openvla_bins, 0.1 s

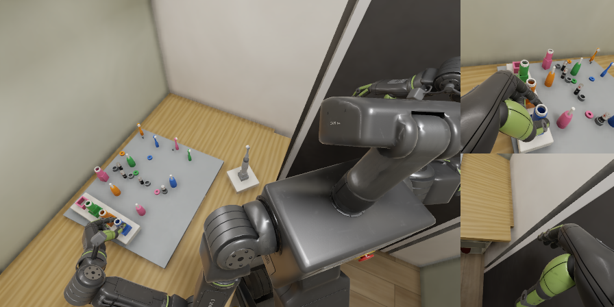R 436 -131 734, -5 58 81, -57 -68 45, 96, tips 15 -12 123, 21 106 124, 4 106 125, -13 107 122, -28 104 102. L -356 218 730, 30 -11 95, 88 40 -23, 11, tips 15 -27 124, 16 -61 126, 6 -45 63, -10 -43 56, -22 -42 51. Base. Camera 848, 5 -58 -81

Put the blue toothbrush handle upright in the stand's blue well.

128 128 128 128 128 128 255 128 128 128 128 128 128 128 128 128 128 128 128 128 128 128 128 125 124 127 128 129 47 128 131 128 128 124 128 128 128 129 128 128 128 128 128 128 128 128 128
